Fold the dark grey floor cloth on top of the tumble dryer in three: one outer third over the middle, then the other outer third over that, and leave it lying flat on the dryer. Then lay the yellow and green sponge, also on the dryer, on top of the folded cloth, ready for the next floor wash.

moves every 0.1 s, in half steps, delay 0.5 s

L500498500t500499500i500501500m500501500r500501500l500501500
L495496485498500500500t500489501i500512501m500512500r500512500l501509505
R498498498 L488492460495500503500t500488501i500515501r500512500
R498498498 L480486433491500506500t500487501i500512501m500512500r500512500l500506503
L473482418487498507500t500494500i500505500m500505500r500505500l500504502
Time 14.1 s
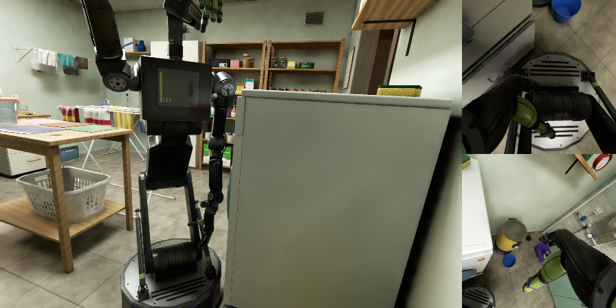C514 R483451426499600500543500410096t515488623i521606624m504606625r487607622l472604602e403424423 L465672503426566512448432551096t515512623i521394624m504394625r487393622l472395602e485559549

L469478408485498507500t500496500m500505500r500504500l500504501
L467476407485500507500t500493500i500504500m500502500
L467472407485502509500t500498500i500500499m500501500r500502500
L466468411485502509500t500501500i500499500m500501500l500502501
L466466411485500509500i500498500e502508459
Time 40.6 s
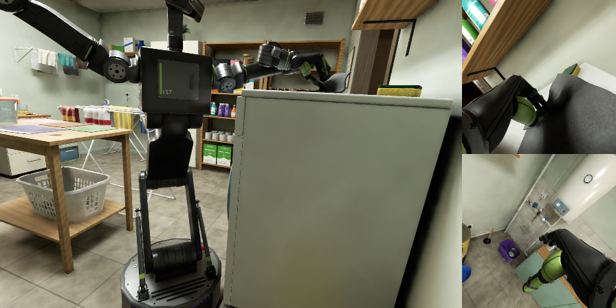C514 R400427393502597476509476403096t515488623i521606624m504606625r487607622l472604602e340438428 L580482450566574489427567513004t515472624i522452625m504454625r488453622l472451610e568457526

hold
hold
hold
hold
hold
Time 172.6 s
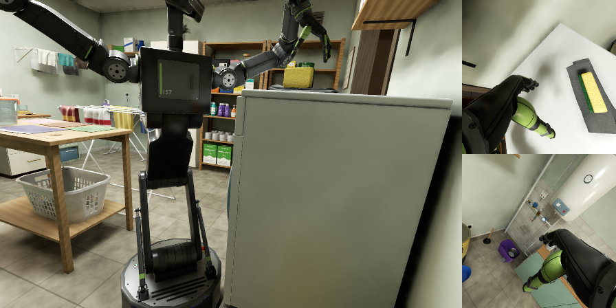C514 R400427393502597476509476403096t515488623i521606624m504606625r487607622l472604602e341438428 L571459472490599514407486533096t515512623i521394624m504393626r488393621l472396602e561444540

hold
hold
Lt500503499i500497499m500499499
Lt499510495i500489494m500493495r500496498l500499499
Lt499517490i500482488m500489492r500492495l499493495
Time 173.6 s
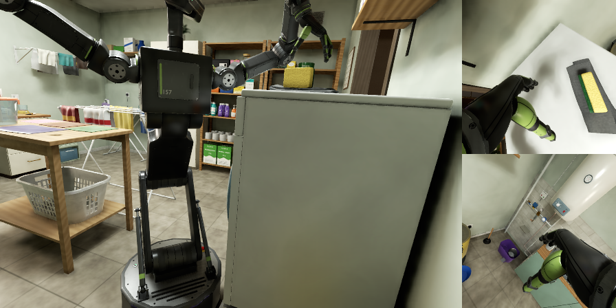C514 R400427393502597476509476403096t515488623i521606624m504606625r487607622l472604602e341438428 L571459472490599514407486533096t515516622i521390623m504391624r488392621l472396602e561444540

L498498500500502500500t500497503i500506505m500505504r500505504l501502503
L492502491494506501500t500489510i500512510m500511510r500511510l502509509
L485506478486510503500t500492507i500502501m500501500r500505505l501504504e511520496
L477510468480516504500t500500499i500503502m500503502r500502502l501503503e519534492
L474514460474520503500t500500499i500504503m500504503r500503502l500501501e519542494
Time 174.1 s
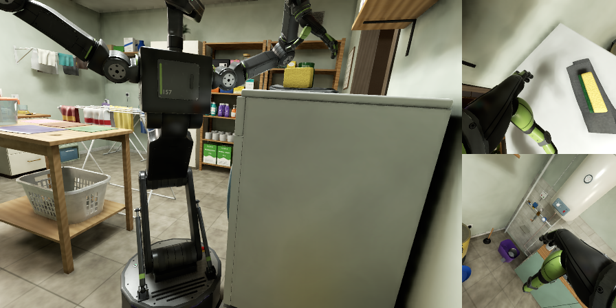C514 R400427393502597476509476403096t515488623i521606624m504606625r487607622l472604602e341438428 L571459472490599514407486533096t515536607i521370607m504371609r488371605l470376585e561444540

L473516456472522504500i500504504m500504504l500501501e516542499
L473516456473522506500t500498502i500504503m500504503
L471516457473522506500t500498501
L471514459475522505500t500498502
L477512466478518504500t500499501
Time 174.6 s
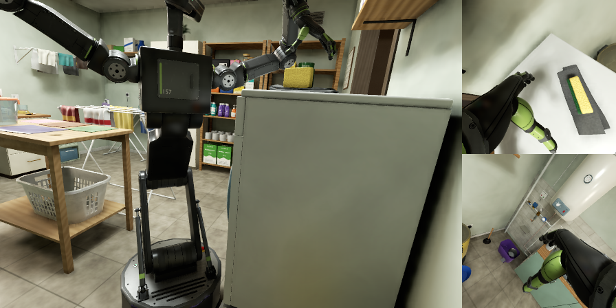C514 R400427393503597476509476403096t515488623i521606624m504606625r487607622l472604602e340438428 L568461466489599504411489544096t515530612i521377613m504376614r488377612l472384593e563448539

L485508475482512504500t500494504i500506503m500503501
L491504487490506500500t500502498i500501500m500499500
Lt500499500i500501500m500501500
Li500497499m500499500
Li500498499
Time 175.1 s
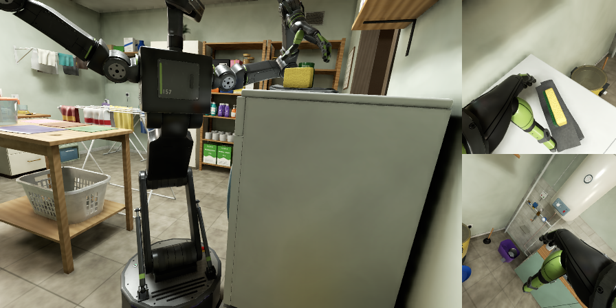C514 R400427393503597476509476403096t515488623i521606624m504606625r487607622l472604602e340438428 L561465454484597484421497561096t515528614i521382617m504382618r488381614l472385594e566457540

L498500500t500499501i500503502m500504503r500504503l500505504
L495520497500500502500t500490507i500512507m500512507r500512507l500511508
L493542495t500489507i500511507m500512506r500512507l500511508
L493544495t500490505i500511505m500512503r500512504l500513507
L495536497t500485503i500512502m500512501r500511501l500510505
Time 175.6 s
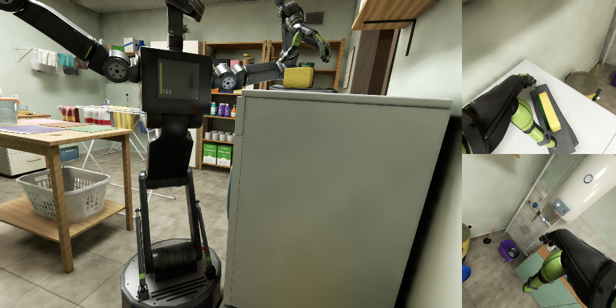C514 R400427393502597476509476403096t515488623i521606624m504606625r487607622l472604602e340438428 L559466450482596477425502566096t515524616i521383617m504382618r488381614l472385594e566460541

L496520499t500487502i500510501m500513500r500513500
Lt500492501i500506500m500506500r499505500l500502501
Lt500498500i500506500m500505500r499506500l500502501
Lt500495501i500502501m500501501r500505500l500502501
Lt500492501i500503500m500502500r500506500l500503501
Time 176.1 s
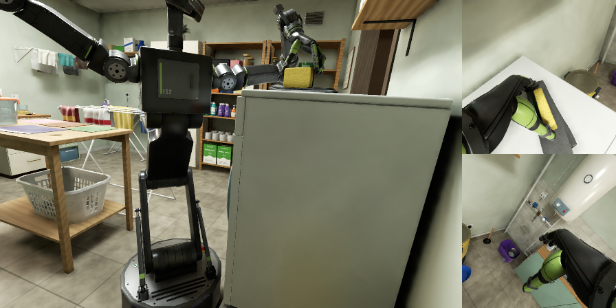C514 R400427393502597476509476403096t515488623i521606624m504606625r487607622l472604602e340438428 L558475449482596477425501566096t515513623i521397625m504397625r488396621l472401605e567463542

Lt500487502i500506501m500503500
Lt500485502i500508501m500505500
Lt500487501r500501500l500501500
hold
hold
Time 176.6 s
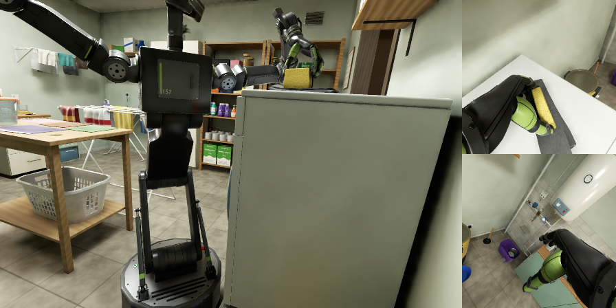C514 R400427393503597476509476403096t515488623i521606624m504606625r487607622l472604602e340438428 L557476449482596477425501566085t515505624i521404625m504405625r487408621l472407608e567465543

Lt500492500i500504500m500504500r500501500l500501501
Lr500502500
Li500504500m500504500
Li500504500m500505500r500502500l500502500
Lt499494500m500504500
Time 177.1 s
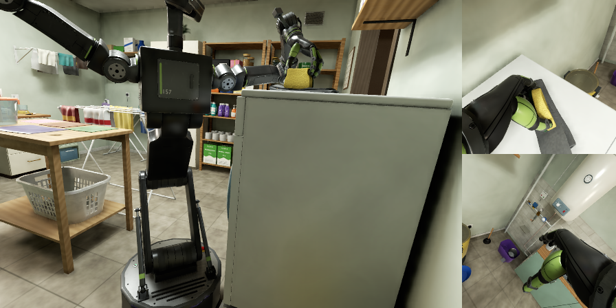C514 R400427393503597476509476403096t515488623i521606624m504606625r487607622l472604602e340438428 L557476449481596477425501566072t516495625i521409626m504407625r487411621l472410608e567465543

Lt499496500i500502500l500501500
Lt499498500r500501500
Lt499499500i500501500m500502500
Lt499500500i499500500
L498490500502500498500t500498500i500501500
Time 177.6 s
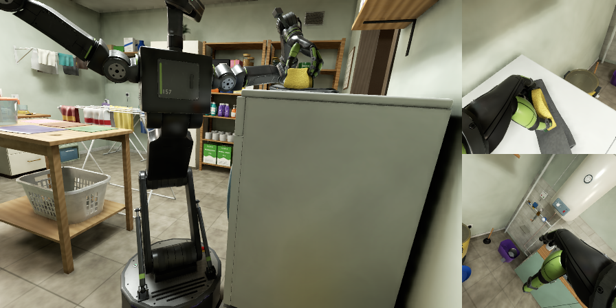C514 R400427393503597476509476403096t515488623i521606624m504606625r487607622l472604602e340438428 L557476449481596477425501566069t516493625i521411626m504408625r487413621l472412609e567465543

L498482500505500493500t500494500i500503500m500503500
L497480496513500485500t500489500i500505500m500504500
L495484495522498479500
L493492493528498476500t500493500r500501500l500501500
L492498491528498476500t500495500i500503500r500502500l500502500
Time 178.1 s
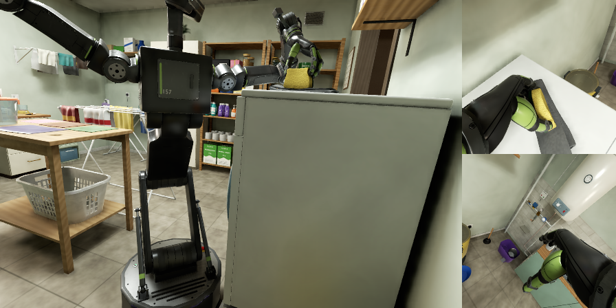C514 R400427393503597476509476403096t515488623i521606624m504606625r487607622l472604602e340438428 L557476449482596477425501566073t515497625i521410626m504408625r487414621l472412609e567465543

L493500493528498476500t500497500i500502500
L493502495528498476500t500498500i500501500
L495504495528498476500t500498500
L495506495528498476500t500498500i500501500
L494508493528498476500
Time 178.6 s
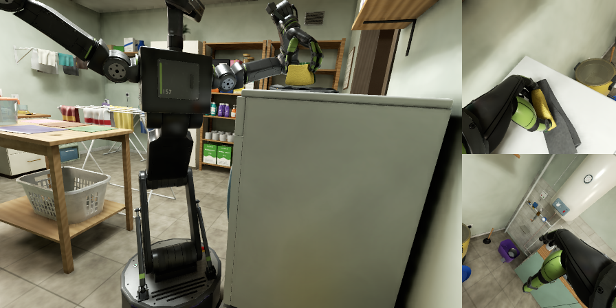C514 R400427393502597476509476403096t515488623i521606624m504606625r487607622l472604602e340438428 L557473448498600495424502565069t515495625i521412625m504409626r487415621l472413609e566454535

L494508493528498476500t500497500i500501500
L493510495528498476500e474462450
L493512495528498476500t500497500e465452456
L495512497528498476500e464458452
L495512497528498476500
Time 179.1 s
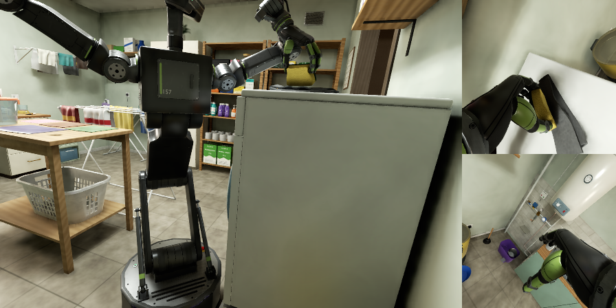C514 R400427393502597476509476403096t515488623i521606624m504606625r487607622l472604602e340438428 L557474447519596519424502565073t515498624i521411625m504409626r487416621l472414609e563442522

L497516496528498478500m500502500e471478445
L497516496528500478500e459470447
L497516496528498476500e458476445
L496516499526498478500e467490446
L498512500518500486500
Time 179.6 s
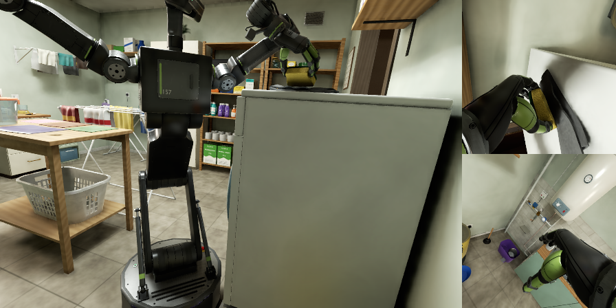C514 R400427393503597476509476403096t515488623i521606624m504606625r487607622l472604602e340438428 L556477446540579546423502563074t515499624i521410625m504409626r487416621l472414609e555431508

hold
hold
hold
hold
hold
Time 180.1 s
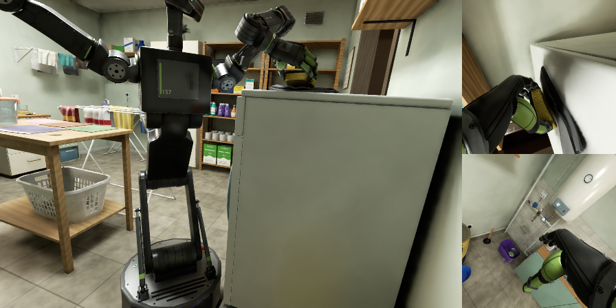C514 R400427393503597476509476403096t515488623i521606624m504606625r487607622l472604602e340438428 L556481445554554565422502563075t515499624i521410625m504409626r487416621l472414609e545425493

hold
hold
L503498504
hold
hold
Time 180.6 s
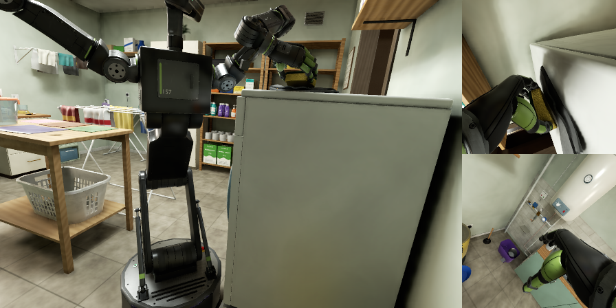C514 R400427393503597476509476403096t515488623i521606624m504606625r487607622l472604602e340438428 L556481445554553565422502563075t515499624i521410625m504409626r487416621l472414609e545425491

hold
L501502504
L501506504
L500508502
L500508502
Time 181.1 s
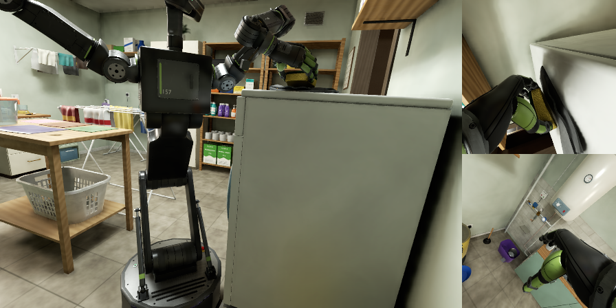C514 R400427393503597476509476403096t515488623i521606624m504606625r487607622l472604602e340438428 L556481445554553565422502563075t515499624i521410625m504409626r487416621l472414609e545426492

L498508502
L499506504
L501506504
L501506504
L501504504
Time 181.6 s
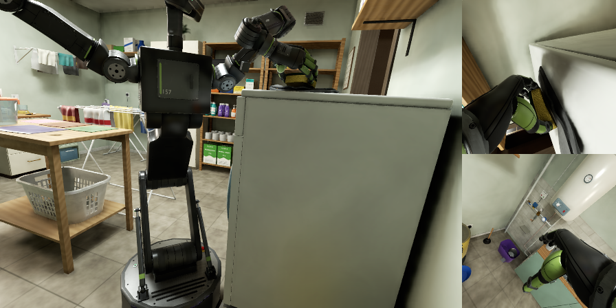C514 R400427393503597476509476403096t515488623i521606624m504606625r487607622l472604602e340438428 L556483445554553565422502563075t515499624i521410625m504409626r487416621l472414609e545426491

hold
hold
hold
hold
hold
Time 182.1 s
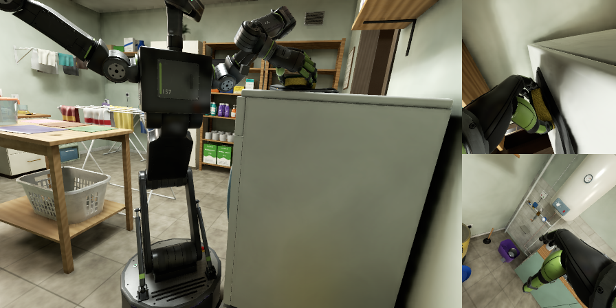C514 R400427393503597476509476403096t515488623i521606624m504606625r487607622l472604602e340438428 L556485445554553565422502563075t515499624i521410625m504409626r487416621l472414609e545427490

hold
hold
Lt500499500i500499500m500501499r500498500l500498499
Lt500509499i500489498m500490498r500485499l499486495
Lt500520495i500477494m500480496r500477497l500480491
